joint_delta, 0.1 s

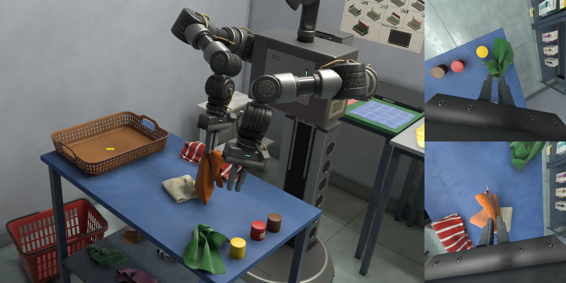R joints 113 1 -109 94 -66 9 -87, 544 1 186, 21 7 -97, 98 -1 21, 8. L joints 112 21 -115 72 -68 15 -163, 687 227 213, 26 -5 -96, 78 -58 24, 14. Torso joints 701. Base. Camera 1591 918 947, -67 -58 -47, -68 73 7

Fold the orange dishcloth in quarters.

R501530480509508464472498 B500500500
